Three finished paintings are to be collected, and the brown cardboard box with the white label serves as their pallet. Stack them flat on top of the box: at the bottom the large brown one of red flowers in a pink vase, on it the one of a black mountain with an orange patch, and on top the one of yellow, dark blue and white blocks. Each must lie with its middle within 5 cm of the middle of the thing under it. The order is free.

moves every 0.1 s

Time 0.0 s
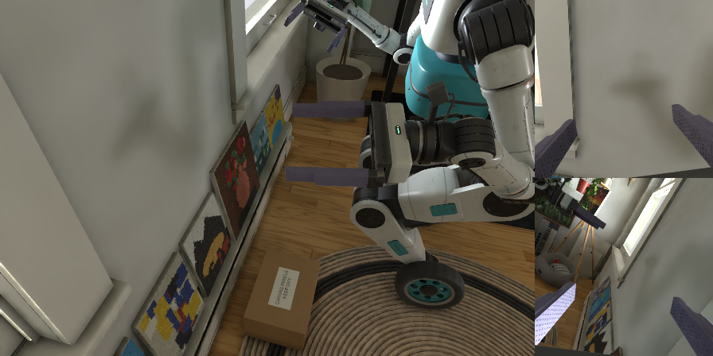C542 R531591496458507410415463537128e624624555 L512584366401508513512481598128e634622382

hold
R500503500 L500502500
R500509500e500509500 L500509500e500509500
R500517500e499518500 L500517500e500518499
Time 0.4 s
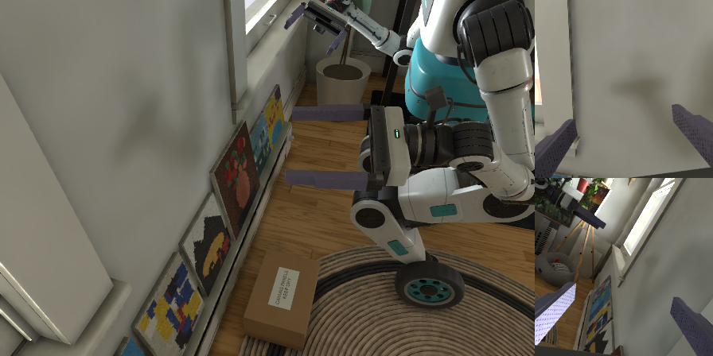C542 R531594496458507410415463537128e625626555 L512587366401508513512481597128e634624383

R500523500e500522500 L500524500e500522501
R500525500e502522499 L500525500e501522504
R500524500e501521499 L500523500e501521502
R500522500e500521500 L500522500e500521500
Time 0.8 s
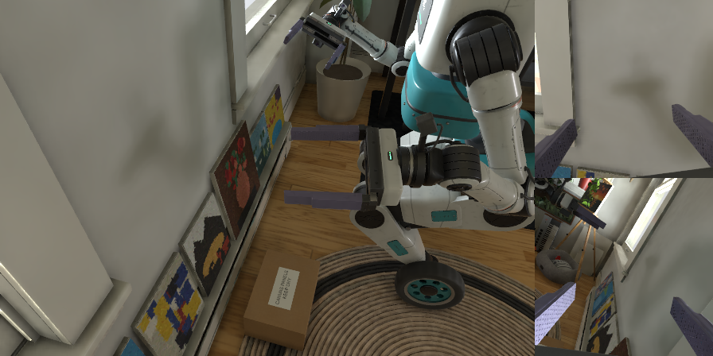C542 R531605496458507410415463537128e625636554 L512598366401508513512481598128e634633384

R500521500e500521500 L500522500e500521500
R500519500e499520500 L500520500e499521499
R500514500e497519502 L500514500e498520495
Re497511502 Le498512494
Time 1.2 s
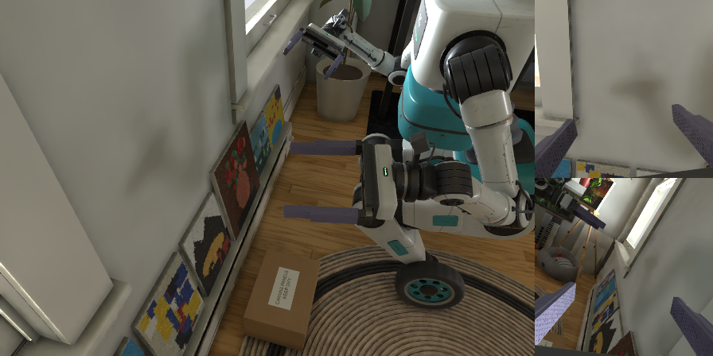C542 R531612496458507410415463537128e625645554 L512605366401508514512481597128e634642383

hold
hold
hold
hold
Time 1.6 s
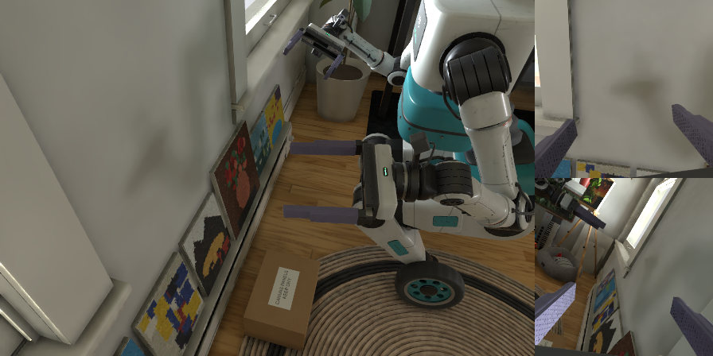C542 R531612496458507410415463537128e624645555 L512605366401508514512481598128e634643382

R504501506500501500500 L490500504501499501460
R508501513500502500500 L479500508501499502460
R512500519500504500500 L469501512502499503460
R516500523500506500500 L463502514503498503460
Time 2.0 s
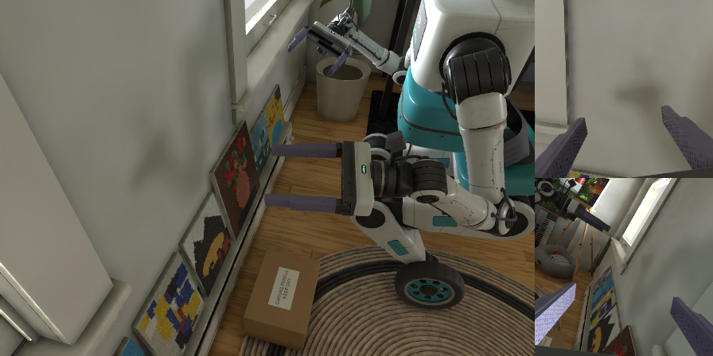C542 R535612503454507412417463541128e630645556 L502605370401505512511479597090e626646383

R518500527500508500500 L457502518503498505460
R518500529500509500500 L454504523504499507460
R516500526500508500500 L454506528506500508475
R514500522500506500500 L457507532507502509500e475506518
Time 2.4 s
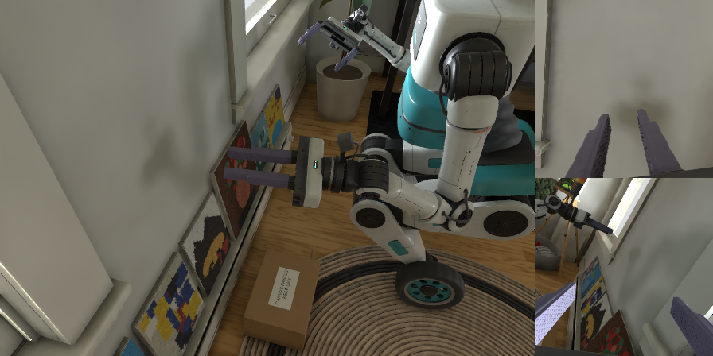C542 R543612514443507418422463551128e644644557 L482607380401493511513473595036e610653392

R511500516 L463509537509506511500e487502503
R508500511500502500500 L472511539511508511500e494499491
R504500506 L483511532510508507500e500497483
R501500502 L493510525508508504500e503495476
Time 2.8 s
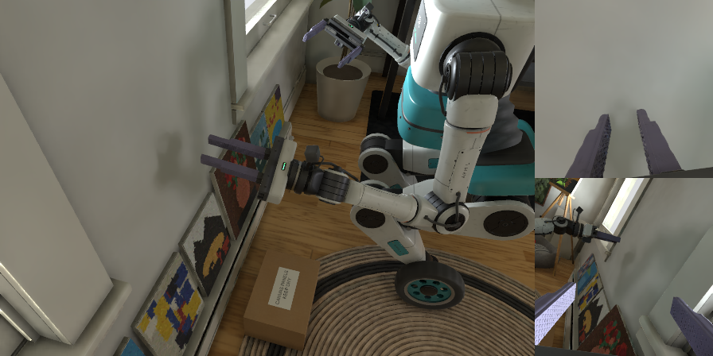C542 R546612519441507420424463553128e649643556 L471611395405478520527463589036e606652390

L497509522507508504500
L498513522507508502500e501495482
L500517527509510500500e498503514
L503518533512513499500e498508532
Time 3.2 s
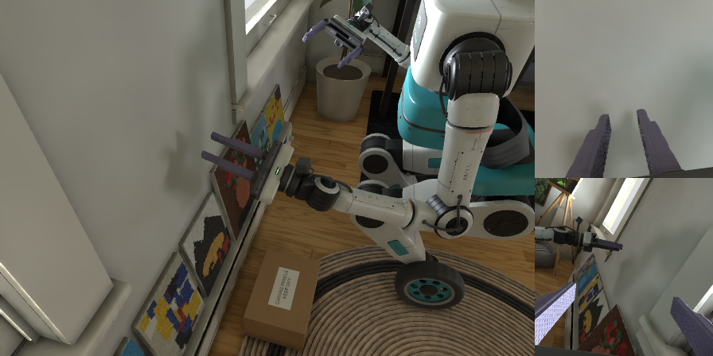C542 R545612519441507420424463553128e649643556 L471617406409472530540452578036e606651385

L506519533513514497500e500505524
L508520532512514494500e503501510
L509521530511513492500
L509522528511512490500
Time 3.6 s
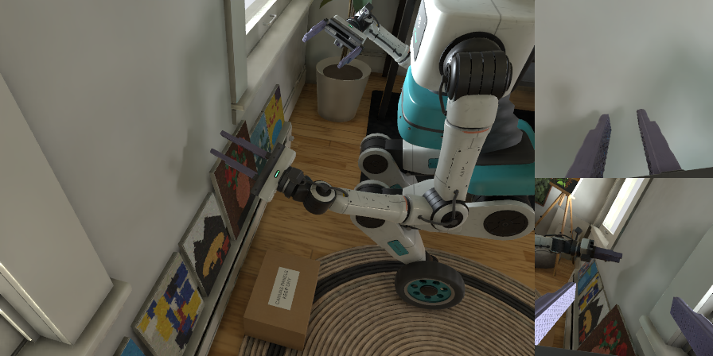C542 R545612519441507420424463553128e649643556 L474626420413474542548435559036e607653392

L510522527511511488500
L510522525510509487500
L509521524509507486500
L508521524509506484500
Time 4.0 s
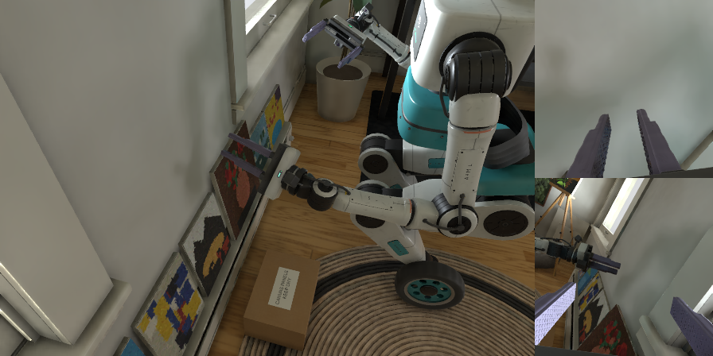C542 R545612519441507420424463553128e649643556 L478635431415484550540418542036e610651386

L508520524509505484500
L508518523508504484500
L507515521507502486500e465469433
L506514518506500487500e458467443
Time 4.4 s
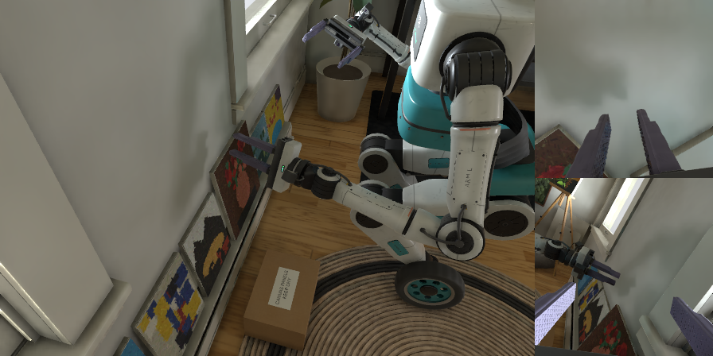C542 R545612519441507420424463553128e649643556 L481642441415497552522407530036e602643364

L505516517506499485500
L505520520505498483500
L505521522504496482500
L504520523503495482500
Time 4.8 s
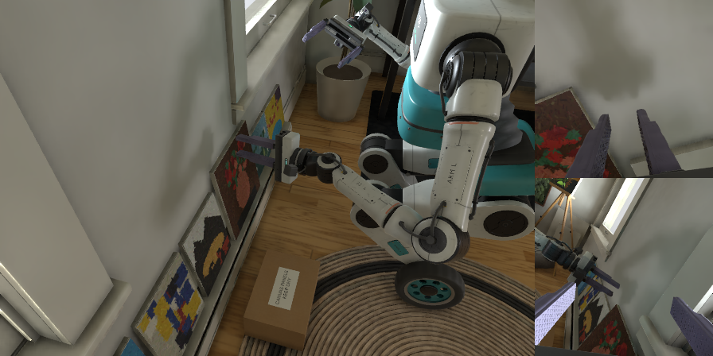C542 R545612519441507420424463553128e649643556 L483651450414514548497403523036e586635355

L503520523503494482500
L503519524502492482500
L502518525500491483500
L500518525499491484500
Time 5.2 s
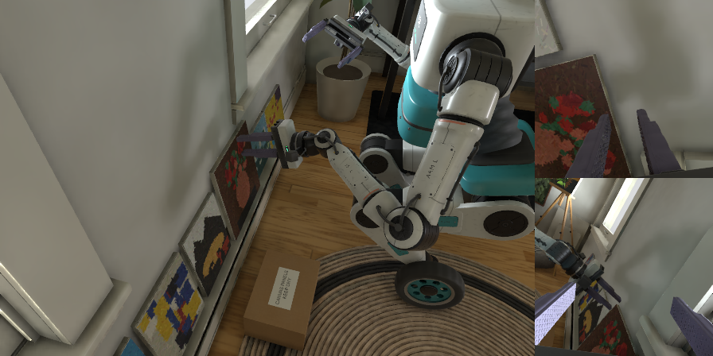C542 R545612519441507420424463553128e649643556 L484659460415536538469407519036e576639365

L498517525497490484500
L497516525496489485500
L496513524496490487500
L495510521496491490500
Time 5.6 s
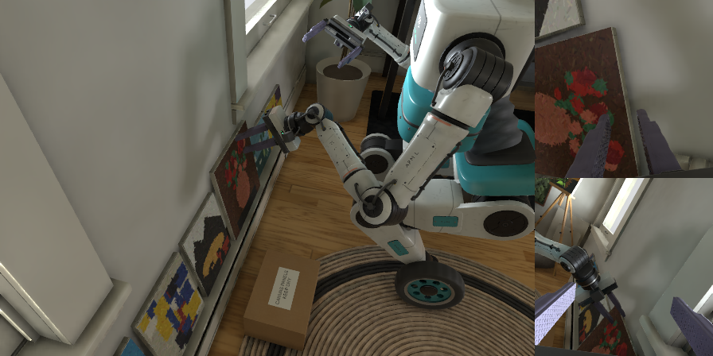C542 R545612519441507420424463553128e649643556 L483665471419554523448416517036e568644386

L495507517496493492500
L496505513496495494500
L497503508498496496500
hold
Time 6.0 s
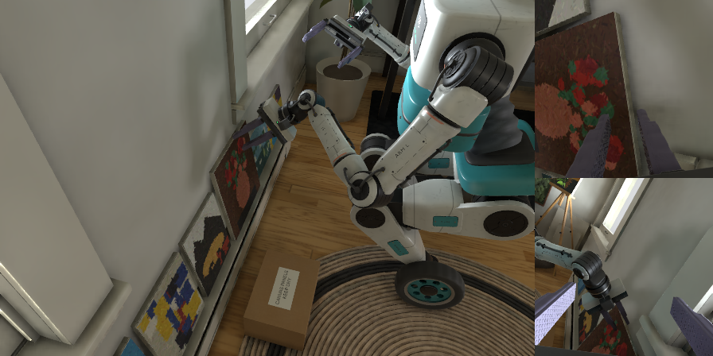C542 R545612519441507420424463553128e649643556 L481667476423562515441421516036e564645399

L500501500500500500500
hold
L500500500
L497504501
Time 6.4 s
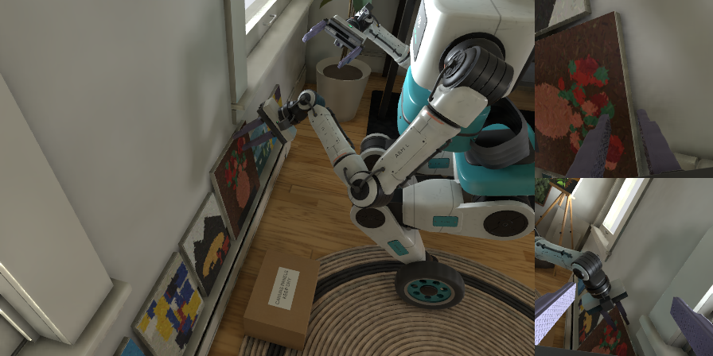C542 R545612519441507420424463553128e649643556 L481667476422561515441421517036e564645399

L492510503
L492513504
L495513502
L498509501
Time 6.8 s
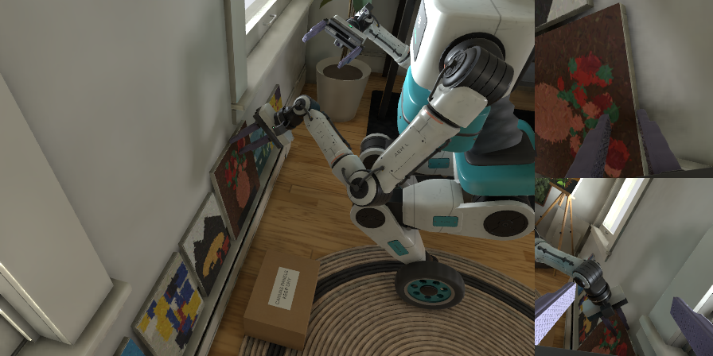C542 R545612519441507420424463553128e649643556 L478673477422561515441421517036e564645401

L500505500
L505502499
L511500497
L517498495
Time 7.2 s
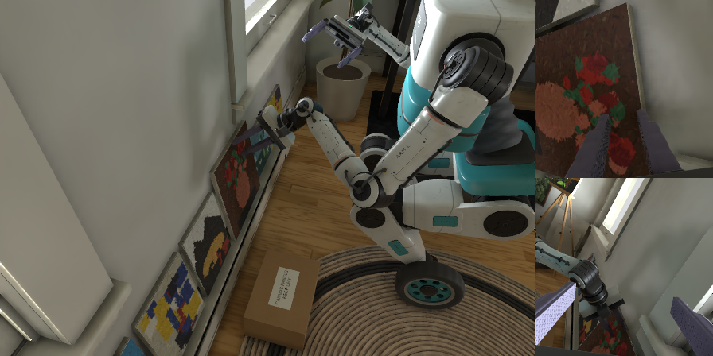C542 R545612519441507420424463553128e649643556 L481673476422561515441421517036e565645399

L522498494
L525500492499500500500
L526500492
L526501493
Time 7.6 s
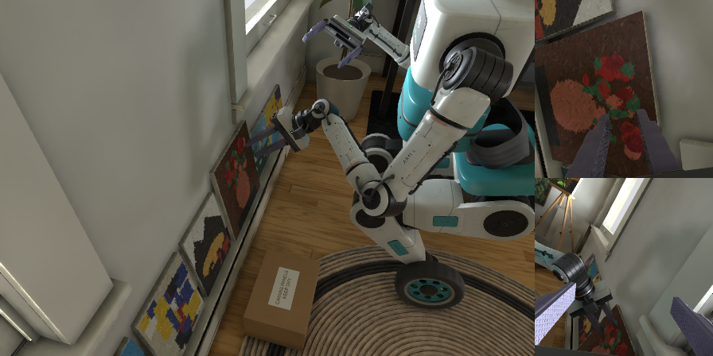C542 R545612519441507420424463553128e649643556 L492673473422561515441421517036e571647395

L525502493
L519499494
L512494496
L509499497499500496500
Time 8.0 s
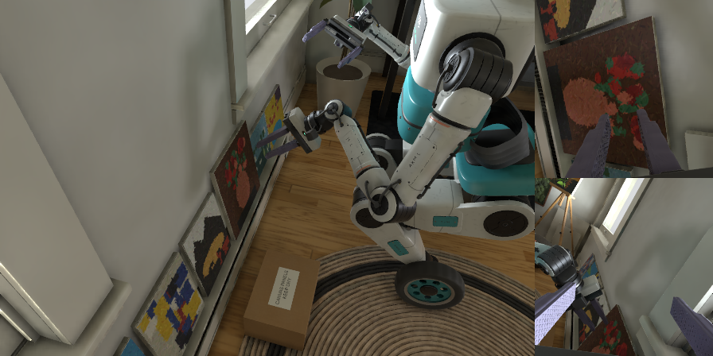C542 R545612519441507420424463553128e649643556 L500672471423562515440422517036e575649392

L510512497497500491500
L512524497495500484500
L516531496494499478500
L520528494494500479500
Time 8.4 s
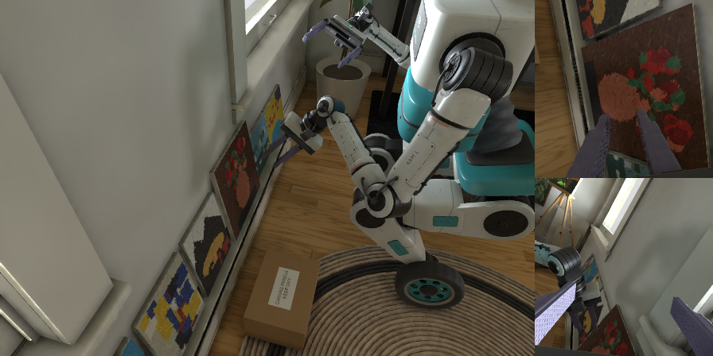C542 R545612519441507420424463553128e649643556 L506683469441580509422441522036e574649395

L524520493496500485500
L522513494498500492500
L517510495499500497464
L510506497
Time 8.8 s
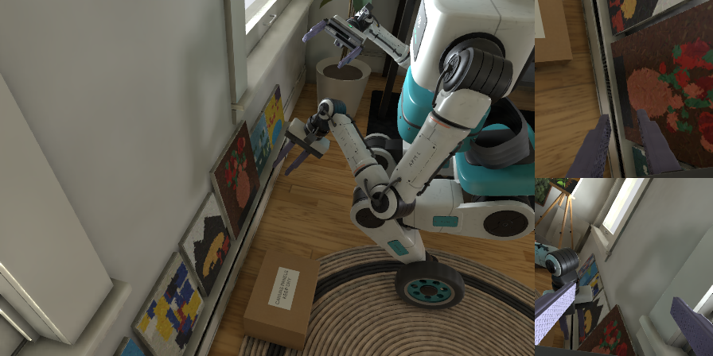C542 R545612519441507420424463553128e649643556 L515688466450586507417450524036e576650395

L504502499
hold
hold
hold
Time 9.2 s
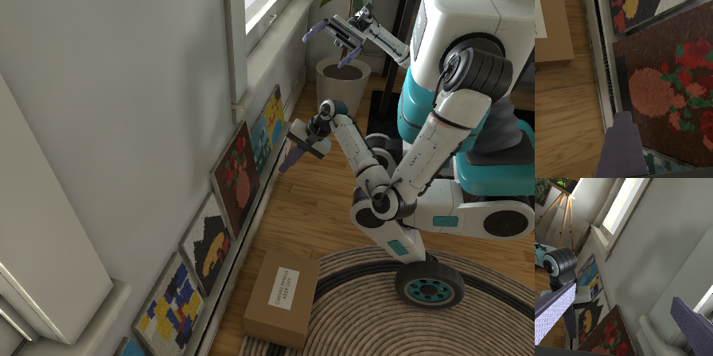C542 R545612519441507420424463553128e649643556 L515688466450586507417450524000e577650395

hold
L499496500
L498490500
L498483501
L497476502
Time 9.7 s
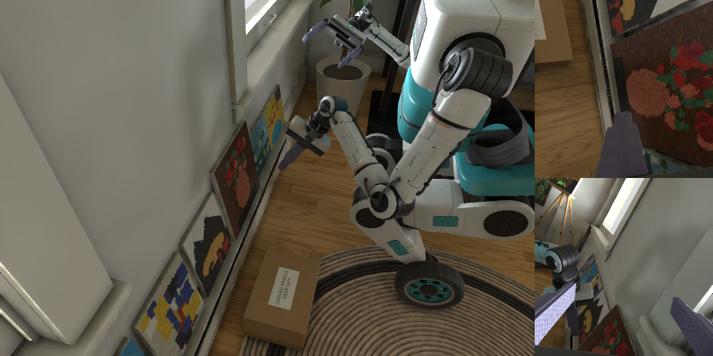C542 R545612519441507420424463553128e649643556 L515684466450586507417450524000e576649396

L496476501
L497481501
L498489500
L499496500
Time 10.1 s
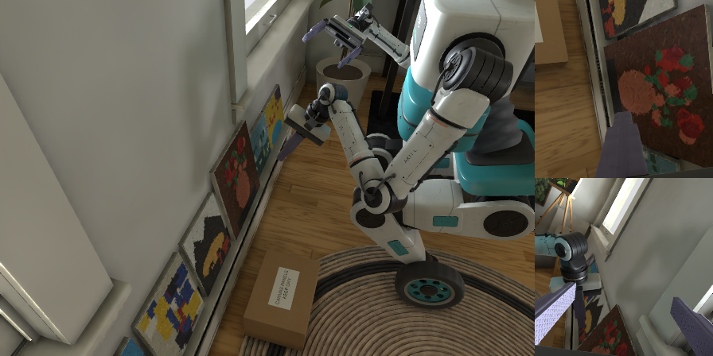C542 R545612519441507420424463553128e649643556 L513676467450586507417450524000e572648398

hold
hold
L499499501500500500536
L494497502500500502500
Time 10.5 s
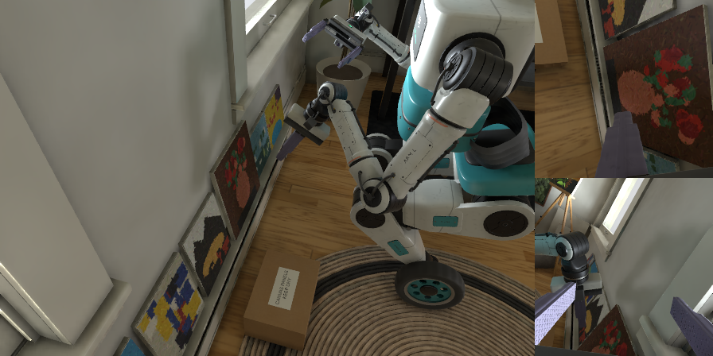C542 R545612519441507420424463553128e649643556 L513676467450586507417450524000e572648399

L486495504501500504500
L479493506502500506500
L473491507503500509500
L469491509504500512500
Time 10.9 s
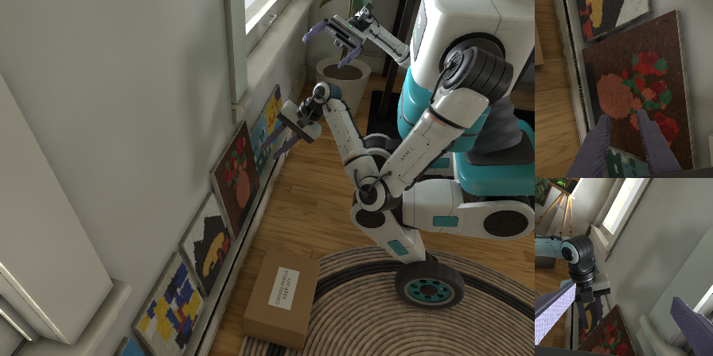C542 R545612519441507420424463553128e649643556 L503672470441580510423440522036e569647399

L467490510504500513500
L466490510504500513500
L467491509504500512500
L471493508503500510500
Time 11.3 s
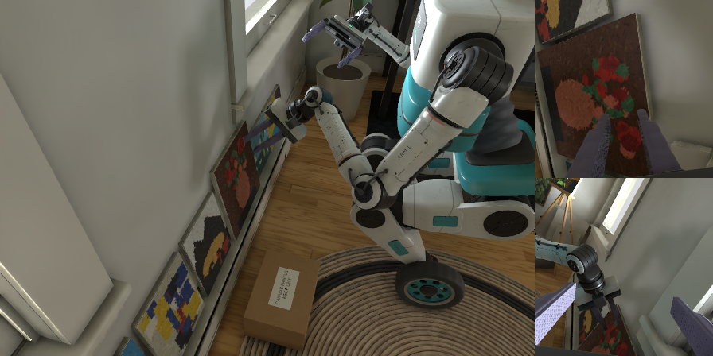C542 R545612519441507420424463553128e649643556 L488668474427567513435426518036e566646399

L475495507502500508500
L481497506502500505500
L487497504501500503500
L493498502
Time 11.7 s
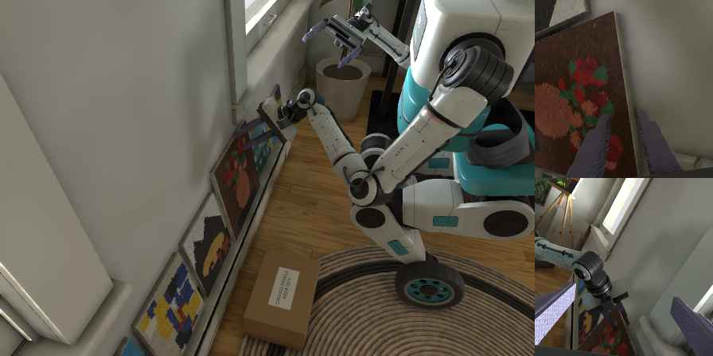C542 R545612519441507420424463553128e649643556 L481667476423562514440422517036e564645400

hold
L500500500
hold
L500502500
L495508502501500501500
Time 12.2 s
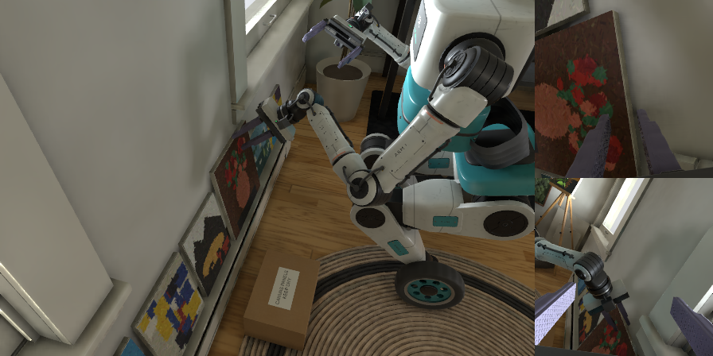C542 R545612519441507420424463553128e649643556 L480668476422561515441421517036e564645401

L490514503
L492516502
L496513501
L499509500
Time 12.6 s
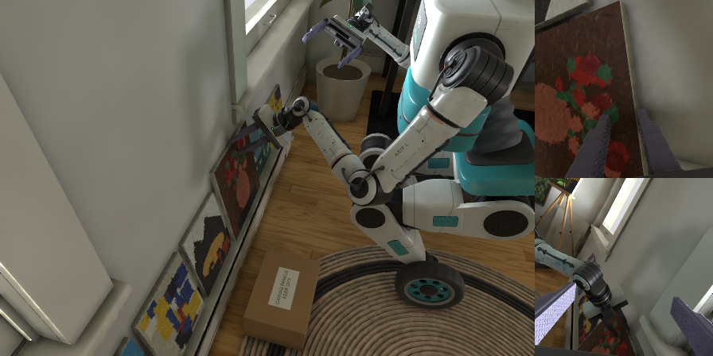C542 R546612519441507420424463553128e649643556 L477673477422560515442420516036e564645401

L501505500
L507505498
L514503495
L521502493
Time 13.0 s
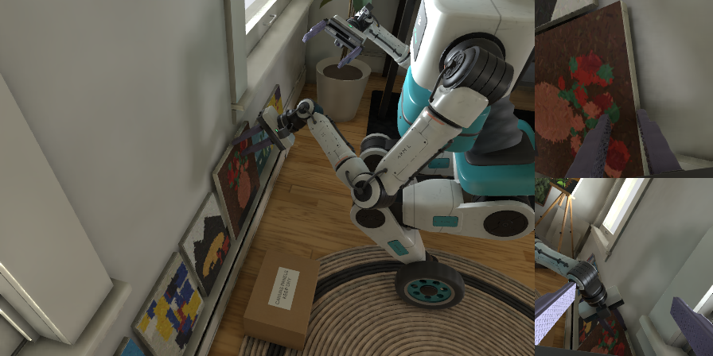C542 R546612519441507420424463553128e649643556 L481674476421560515442420516036e566646400

L524501493
L527501492
L527501491
L526502492
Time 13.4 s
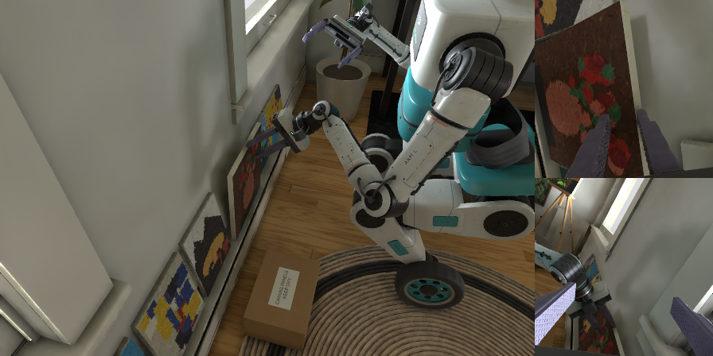C542 R545612519441507420424463553128e649643556 L493674473422560515442420516036e572648395

L523502493
L517497495
L511494497499499498500
L510503498498500494500
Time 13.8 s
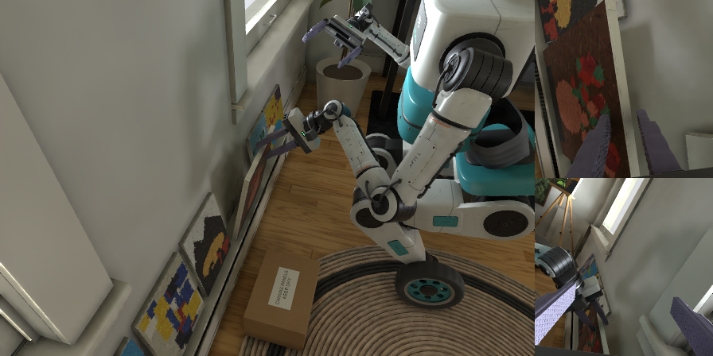C542 R545612519441507420424463553128e649643556 L500673471423562514440422517036e576649392

L511514497497500489500
L510519496496500487500
L509519497496500486500
L509518498496500487500
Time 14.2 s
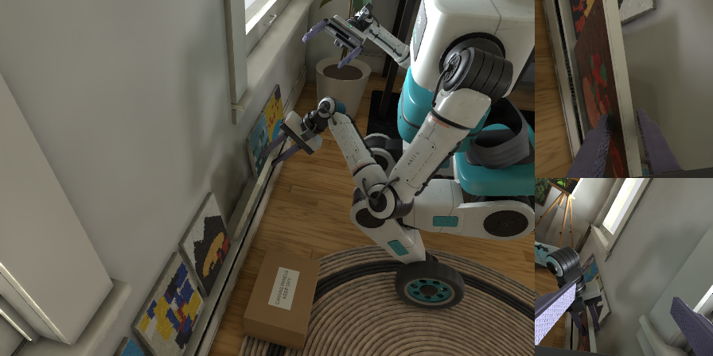C542 R545612519441507420424463553128e649643556 L504681469437577511426436521036e575649395

L511517497497500487500
L517516495497500489500
L521514493497499491500
L520511494
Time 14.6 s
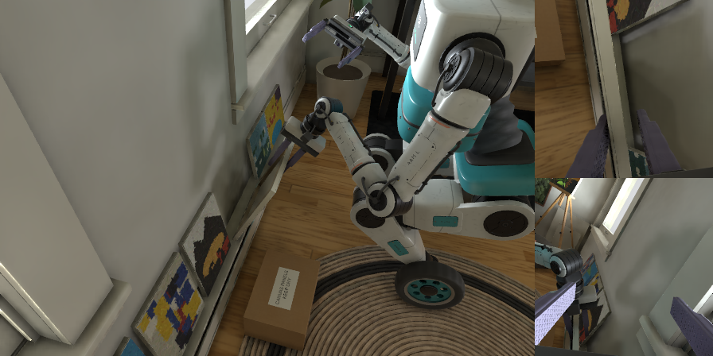C542 R545612519441507420424463553128e649643556 L512687467449586507417449523036e575649397

L514508496500500498500
L507504498
hold
hold
L500500500500500500464
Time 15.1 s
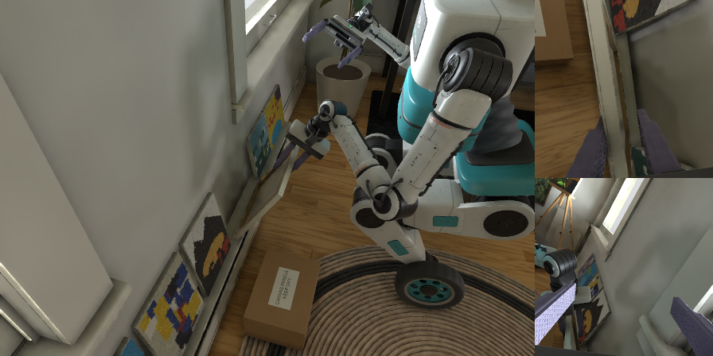C542 R545612519441507420424463553128e649643556 L514689466450586507417450523036e578650395

hold
hold
hold
hold
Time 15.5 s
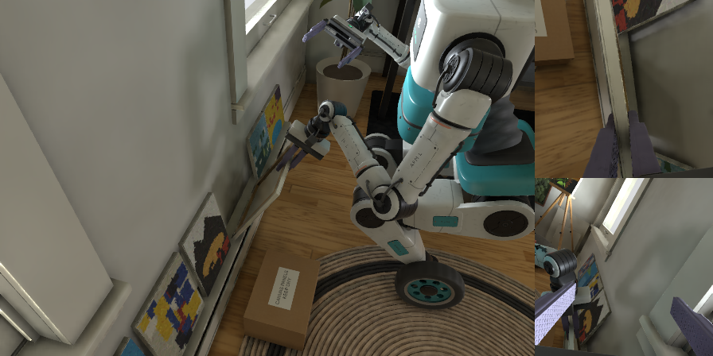C542 R545612519441507420424463553128e649643556 L515689466450586507416450523013e578650395

hold
L499498501
L498493501
L498486500
L497478501500500501500
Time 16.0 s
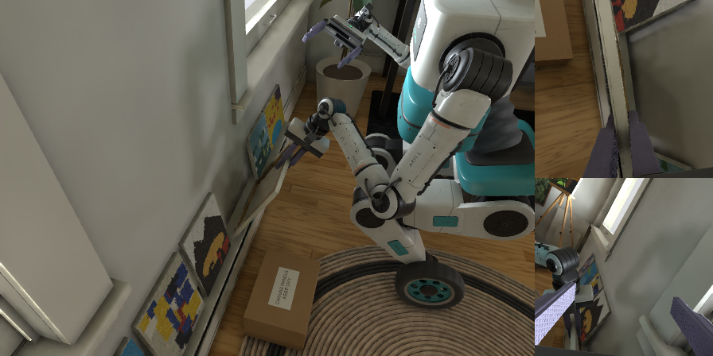C542 R545612519441507420424463553128e649643556 L514686467450587507416450523013e577650396

L496474501
L496476502
L498483501
L499490500
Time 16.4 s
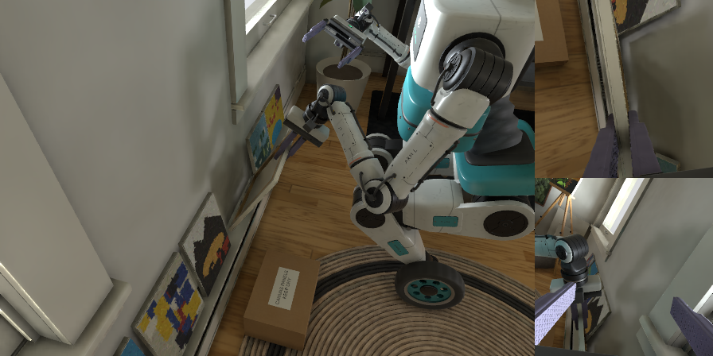C542 R545612519441507420424463553128e649643556 L513677467450586507416450523013e573649399

hold
hold
hold
L506497498500500501500
